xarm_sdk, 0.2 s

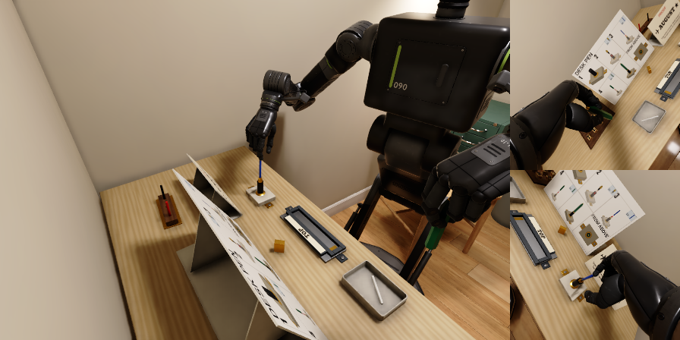R 329 -302 159, 3 1 -100, 96 28 3, 21, tips 15 21 124, 15 70 124, 6 44 74, -10 40 66, -22 39 60. L 460 213 326, 0 0 -100, -81 59 0, 7, tips 16 -35 125, 23 -57 125, 7 -56 125, -11 -43 56, -22 -42 50. Base. Camera 874 251 633, -55 -61 -57, -73 69 -3
right.set_servo_cartesian([328.7, -301.6, 158.8, 178.5, 0.1, 106.5])
right.set_gripper_position(182)
right.move_thumb(15.2, 21.2, 124.3)
right.move_index(15.1, 70.0, 124.3)
right.move_middle(6.0, 43.6, 74.2)
right.move_ring(-10.0, 40.0, 66.1)
right.move_little(-21.7, 38.6, 59.6)
left.set_servo_cartesian([460.5, 212.6, 325.7, -179.9, 0.1, -126.3])
left.set_gripper_position(59)
left.move_thumb(15.5, -34.7, 124.6)
left.move_index(23.3, -57.2, 125.1)
left.move_middle(6.6, -55.6, 124.9)
left.move_ring(-10.6, -42.9, 55.9)
left.move_little(-22.3, -41.6, 50.5)
base.move(0.0, 0.0, 0.0)

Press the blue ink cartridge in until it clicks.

right.set_servo_cartesian([327.2, -302.5, 150.5, 179.8, -0.1, 106.5])
right.set_gripper_position(193)
right.move_thumb(15.3, 21.3, 124.3)
right.move_index(14.5, 72.3, 125.6)
right.move_middle(5.7, 43.4, 74.1)
right.move_ring(-10.0, 39.9, 66.1)
right.move_little(-21.2, 38.8, 59.0)
left.set_servo_cartesian([461.2, 212.1, 325.6, -180.1, 0.1, -126.3])
left.set_gripper_position(0)
left.move_thumb(17.1, -44.6, 121.9)
left.move_index(22.3, -50.2, 123.1)
left.move_middle(6.5, -53.3, 123.8)
left.move_ring(-10.8, -43.0, 55.8)
left.move_little(-21.7, -41.6, 50.8)
